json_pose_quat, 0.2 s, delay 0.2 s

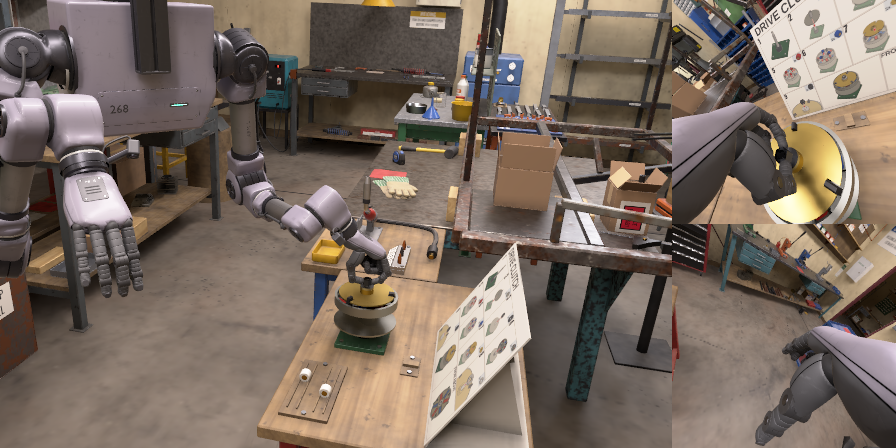R 476 -199 400, 0 0 -100, 100 0 0, 96, tips 15 -12 123, 26 105 124, 5 106 125, -16 106 122, -40 102 103. L 316 404 148, -1 0 -100, -37 -93 0, 7, tips 16 -30 108, 22 -59 109, 5 -44 70, -11 -41 62, -27 -37 56. Base. Camera 1278 -399 778, -75 55 -36, 58 82 4
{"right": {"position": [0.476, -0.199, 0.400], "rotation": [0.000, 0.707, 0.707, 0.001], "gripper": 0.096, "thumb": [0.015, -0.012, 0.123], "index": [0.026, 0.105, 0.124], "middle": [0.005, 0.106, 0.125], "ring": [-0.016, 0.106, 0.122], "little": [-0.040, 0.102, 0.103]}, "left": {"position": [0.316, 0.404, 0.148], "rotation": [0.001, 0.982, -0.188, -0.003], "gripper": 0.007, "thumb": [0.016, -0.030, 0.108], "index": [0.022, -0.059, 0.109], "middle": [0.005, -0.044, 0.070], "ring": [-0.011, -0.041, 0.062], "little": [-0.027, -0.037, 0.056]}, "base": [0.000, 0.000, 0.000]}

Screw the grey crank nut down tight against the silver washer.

{"right": {"position": [0.476, -0.198, 0.399]}, "left": {"position": [0.320, 0.405, 0.147], "rotation": [0.000, 0.798, -0.602, 0.000], "gripper": 0.000, "thumb": [0.017, -0.038, 0.105], "index": [0.022, -0.053, 0.106], "middle": [0.005, -0.044, 0.065], "ring": [-0.011, -0.041, 0.058], "little": [-0.027, -0.038, 0.053]}}
